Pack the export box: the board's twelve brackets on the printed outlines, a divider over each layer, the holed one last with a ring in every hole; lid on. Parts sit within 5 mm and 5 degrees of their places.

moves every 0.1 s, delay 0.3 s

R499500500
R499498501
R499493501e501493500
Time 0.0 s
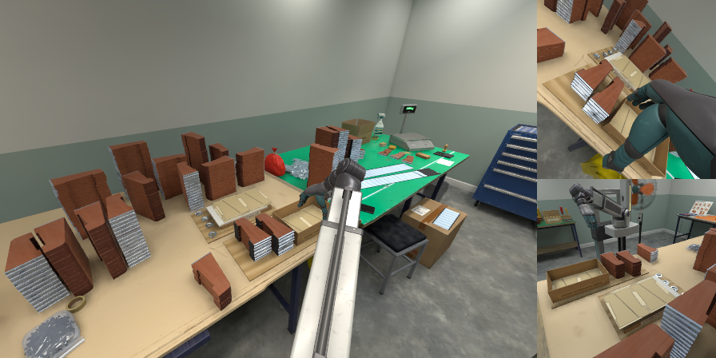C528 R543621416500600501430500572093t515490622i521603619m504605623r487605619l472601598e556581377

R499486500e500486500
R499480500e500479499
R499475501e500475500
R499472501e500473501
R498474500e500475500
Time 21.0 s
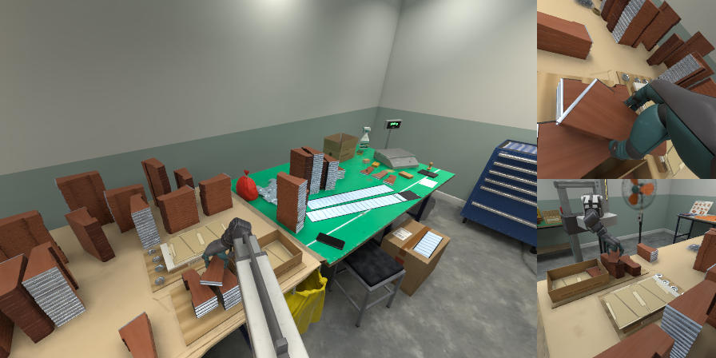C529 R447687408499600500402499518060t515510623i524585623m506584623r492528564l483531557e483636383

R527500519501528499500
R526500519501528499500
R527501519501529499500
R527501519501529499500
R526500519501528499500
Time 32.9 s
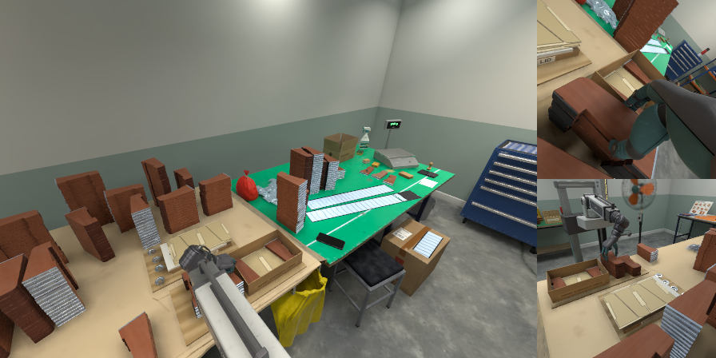C529 R454694403501600502571498570059t515510623i524583623m506584623r492529569l483530559e451641360

R547500535502500496500
R547501535503500496500
R547501535503500496500r500501497
R547501534503500496500
R547502534503500496500
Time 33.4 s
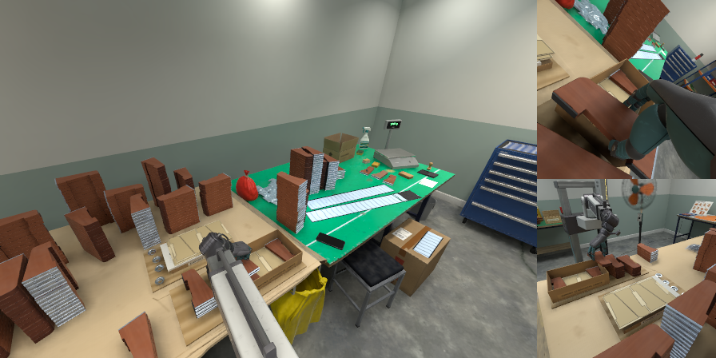C529 R475689419506600505571492570059t515510623i524583623m507584623r492528565l483531557e468639373

R545502533503500497500
R541503531503500497500
R529508522502500497500
R516514512
R506510505
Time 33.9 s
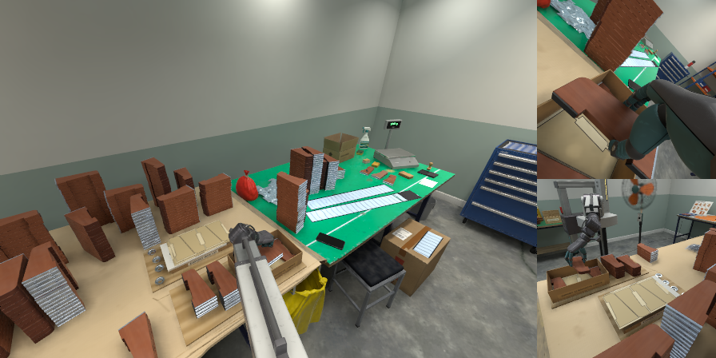C529 R501690437512599510570485570059t515510623i524583623m507584623r492529564l483531557e486642387

R501504501
hold
hold
hold
hold
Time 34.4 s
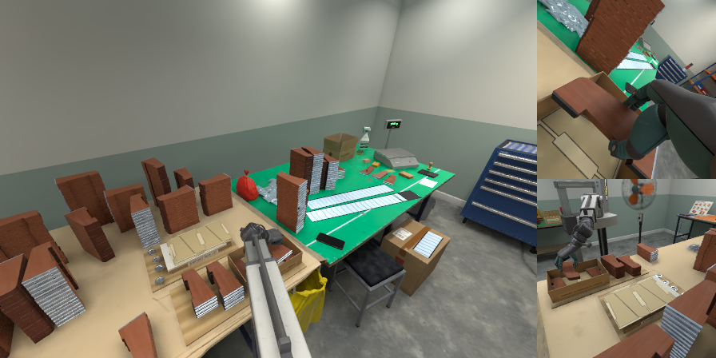C529 R507695440514598511570483570059t515510623i524583623m507584623r492529564l483531557e488647388

R499503501501501499500
R498509501501502498500
R498520501501502499500
R498530501t503533491
R499535500
R500534500
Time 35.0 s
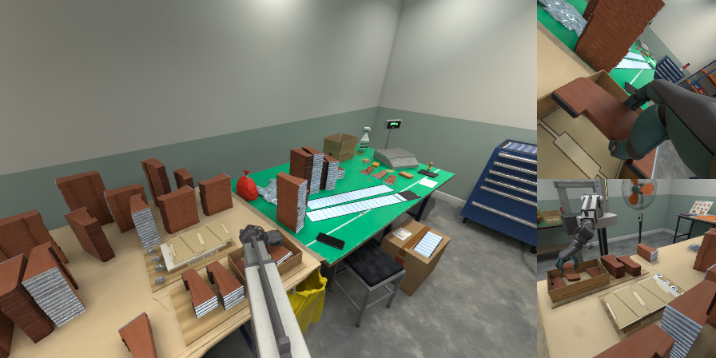C529 R507699442515598512571481568059t515510623i524583623m507584623r492529564l483531557e487651390

R500527500
R500518500
R500509500
hold
hold
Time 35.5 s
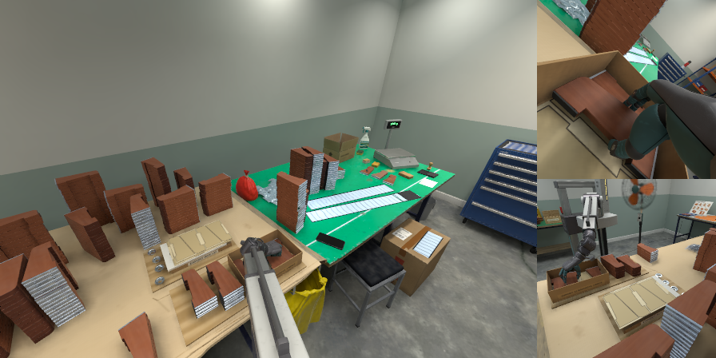C529 R507714442515598512571480568059t516510623i524584623m507584623r492529564l483531557e487663391

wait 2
R499500501500499499500t501517498i499491500m499491499r500500499
Rt500501500i500501500m500501500r500500501l500500501
Rt500499500r499500500l500500499
R500500501r500500499l500500499
R500499501t500500499i500501500m500501500r500500499l501500500
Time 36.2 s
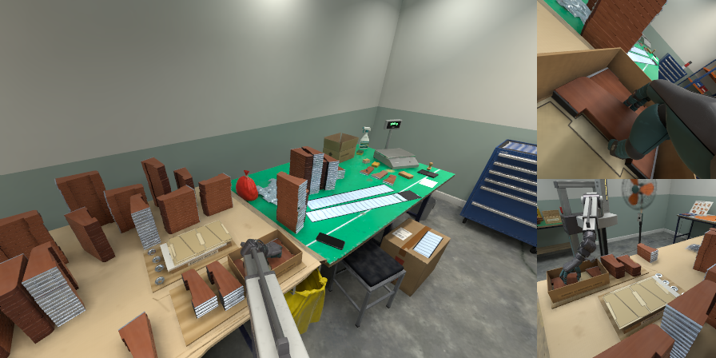C529 R507715442516598512570480568060t516510623i524584623m506584623r492529564l483531557e487665391

R501497501t500499500l500500501
R501491501t500495500i500505500m500505500r500500501
R501484501t499492500i500508499m500507500r500501507l500500506
R501475502i500506499m500506500r499501506l500500509
R500467501t499498500l500501510
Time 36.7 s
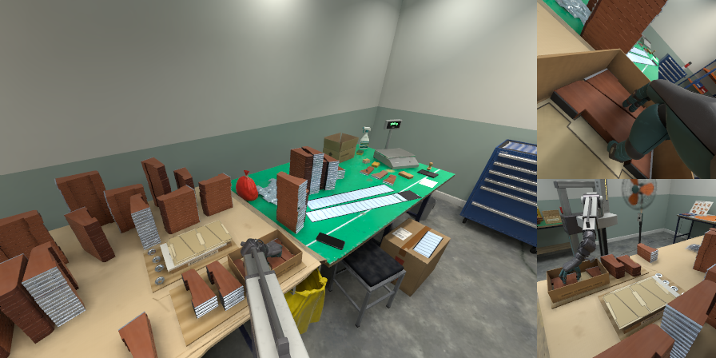C529 R508714442516598512570480568065t516507622i524587623m507587623r492529564l483531556e488664391

R495459497499500501500r499501503l500501505
R488457492r500501503l500501504
R473471482499500502500r500501503
R460489473498500503500r500501503
R455498468497500503500l500501502
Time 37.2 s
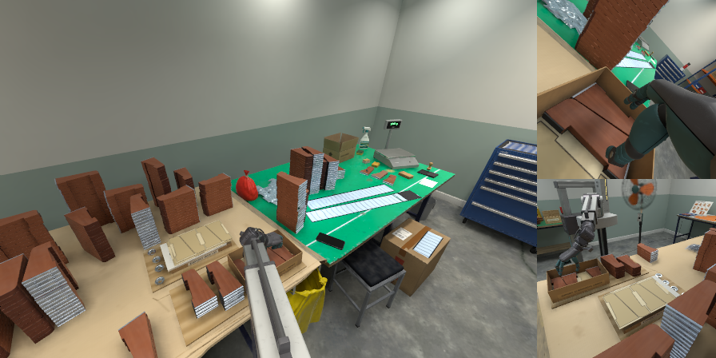C529 R506695440515598511571481568078t515501622i524594622m507593623r491531574l482532566e487647389

R454501467497500504500r500500502l500501502
R453502468497500504500
R453502468497499504500
R454501468497499504500
R454501468497499504500
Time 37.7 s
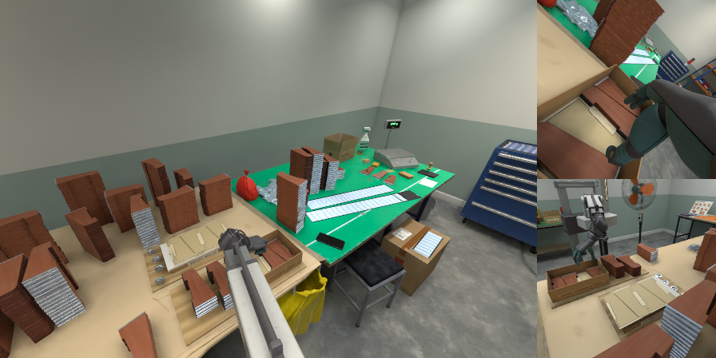C529 R482692424509599508572488569078t515501622i524594622m507593623r491531578l481533569e470642375

R455502469497499504500
R459503471497500504500
R471508480
R484513489498500502500
R493510496
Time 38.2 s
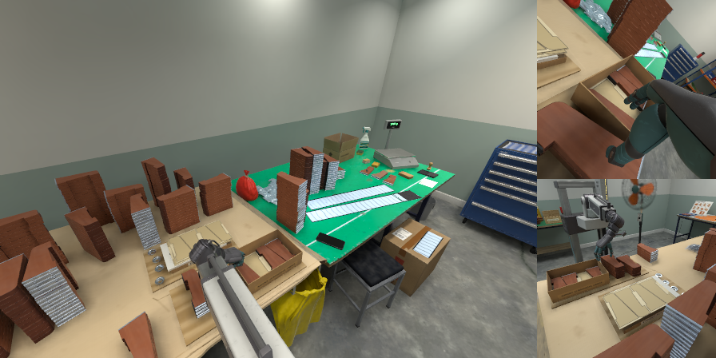C529 R458692406502600504571496570078t515501622i524594622m507593623r491531578l482533569e454641362

hold
hold
hold
R500510500t500502500i500498501m500497500l501500501
R501518500t500504500i500497501m500496500
R501514500500499500500i500496501m500496500
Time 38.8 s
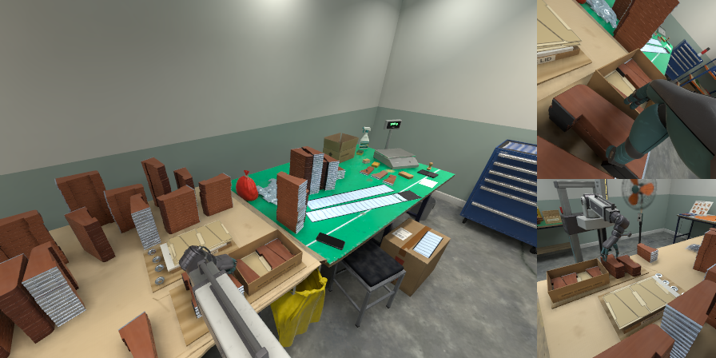C529 R454696403501600502571498570078t515501622i524594622m507593623r491531578l482533569e451643360

R500506500t500503500i500495501m500496500l500500501
Rt500503500i500495501m500495500
Rm500495500
Rt500503500m500495500
Rt500502500m500495500
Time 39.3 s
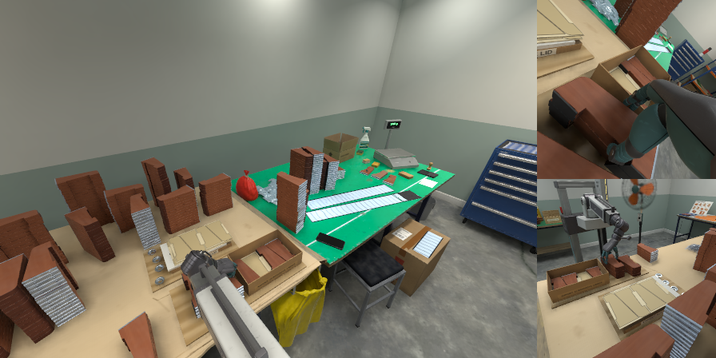C529 R454701403500600502571498571068t515505622i524588623m507588623r492531578l482533570e451648360

Rt500499500m500500499
hold
Rt500508499i500502500m500496499
Rt501521498i499495501m500489499r500499496l501499497
Rt502532494i499488500m499483497
Rt502533493i499487500m499481496r500499496l502499496
R500498501i499487500m499480496r500499496l502500496
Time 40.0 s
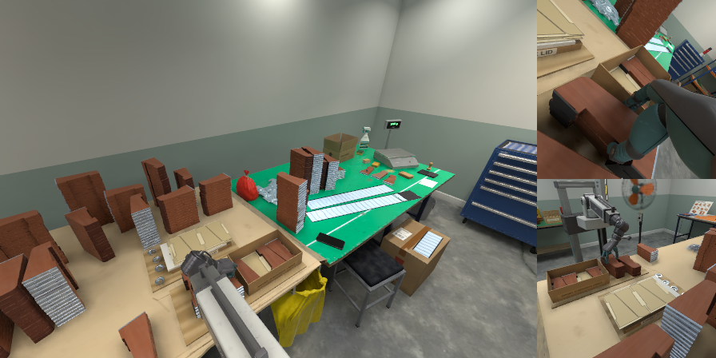C529 R454701403500600502571498571063t515508622i524586623m507584623r492531578l482532570e451648360

R500494501t501532493r500499496l502500496
R500484501r500499496l501499496
R501477502500497500500m500479495r500499496l501499496
R504481506501488499500
R506491510501478499500r500499496l500500497
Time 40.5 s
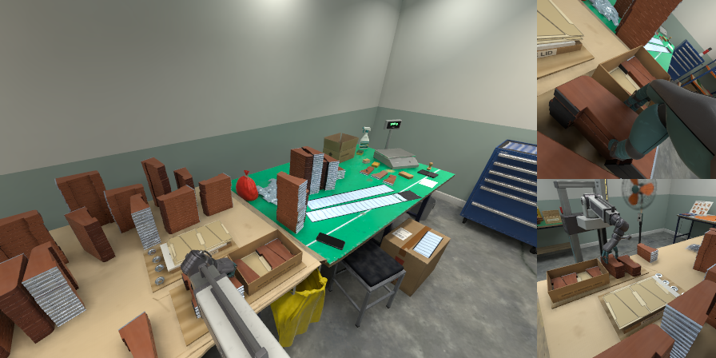C529 R454700403500600502571498571059t516510622i523585623m506584623r492530573l483531564e451647360

R508497514501473499500
R508499515501472499500r500499496l500500498
R508500515501472500500
R508500516501471500500
R509501517501471500500t501532492r500501498l500501500
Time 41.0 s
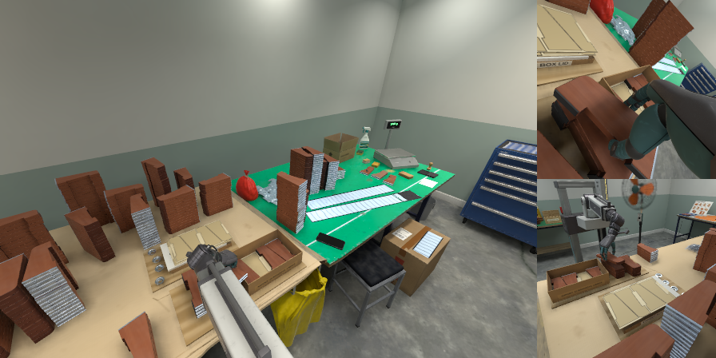C529 R456693407501600503548497588059t516510623i523585623m507584623r492528568l483530559e459641358

R510501516501471500500
R511501514502471500500
R513500510502472501500r500500498l501500500
R514500507502472501500
R514500506502471501500
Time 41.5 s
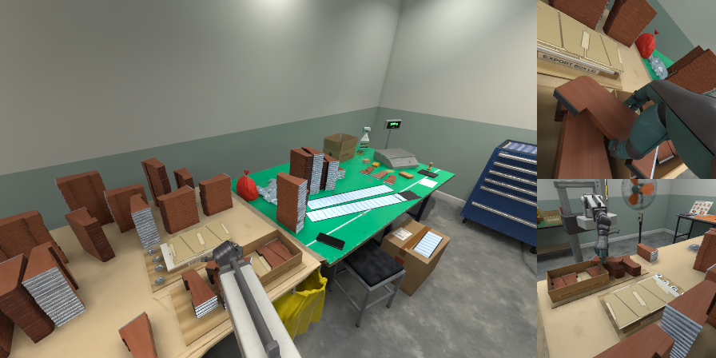C529 R462693416500600505489495599059t516510622i524585623m507584623r492529565l483531557e479641364

R513501506501471501500
R512501506501472501500
R512500506501472501500
R512500506501471501500
R511501507500471502500
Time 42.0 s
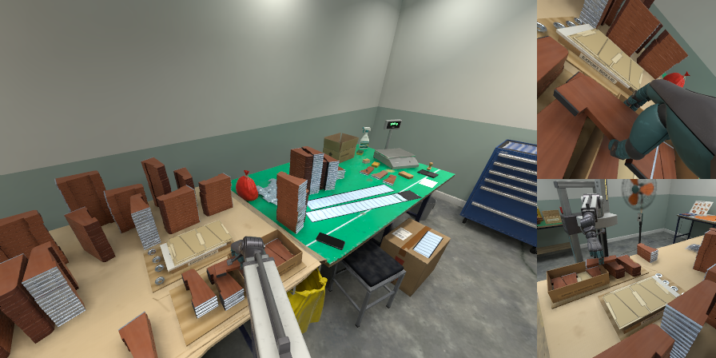C529 R468693419496600508444492582059t516510622i524585623m507584623r492528564l483531556e494642370

R511501509500471502500
R511501511500471501500
R510501511500471501500
R510500511500472501500
R511500511500472501500
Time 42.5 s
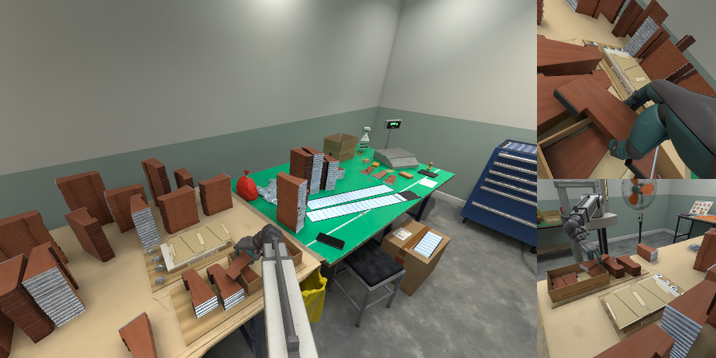C529 R474693422490599506410488541059t516510622i523585623m507584623r492528564l483531556e507644386

R510500511499471501500
R510501512499471501500
R511501512499471501500t500532492
R510501511499472501500
R509500511499472501500
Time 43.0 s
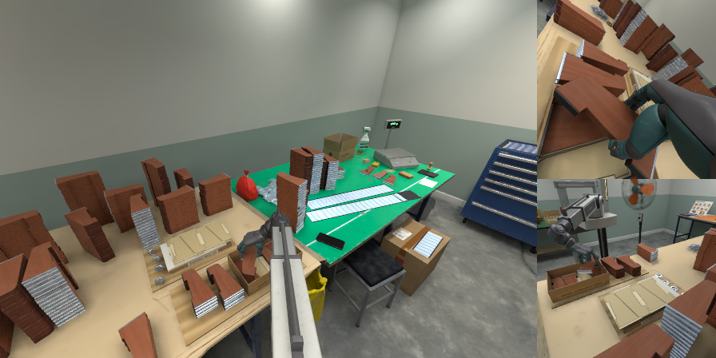C529 R480694426486599501402486488059t516510622i524585623m507584623r492528564l483531556e513646408

R509500510499474501500
R507501509499479500500
R504502506499485500500
R502501503
R500500501499498499500
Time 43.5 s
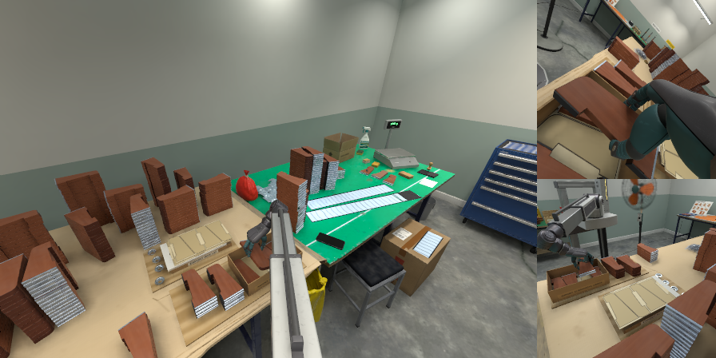C529 R485694432484599493422483440059t515510622i524585623m507584623r492528564l483531556e512647430

hold
hold
hold
hold
R499499499
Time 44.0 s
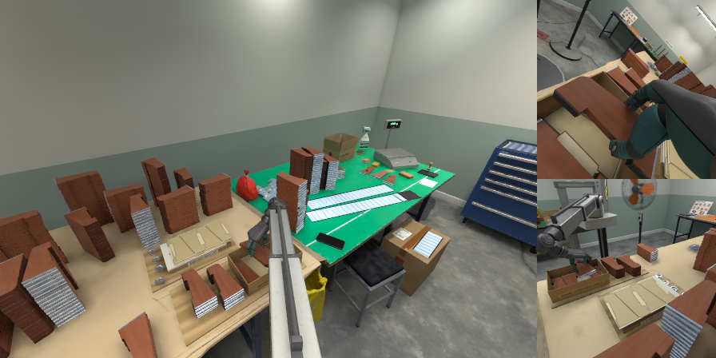C529 R487695433486598490431483430059t515510622i524585623m507584623r492528564l483531556e511648435

hold
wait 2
R500504500500501502500
R500510499499501503500
R500520499
R500529500500500501500
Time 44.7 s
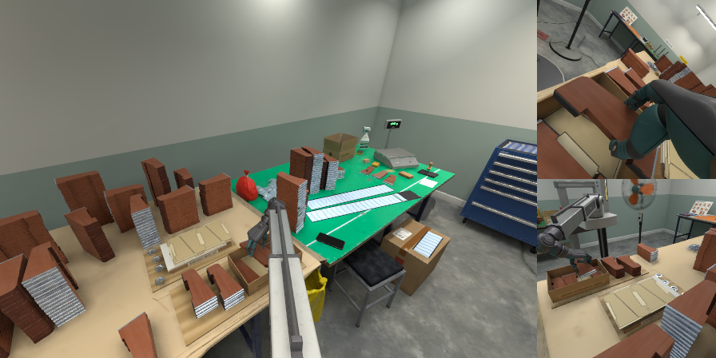C529 R487695433485598490430482430059t515510622i524585623m507584623r492528564l483531556e510648435

R500534500t502532492i500487500
R500533500
R499527500
R499518500
R499508500
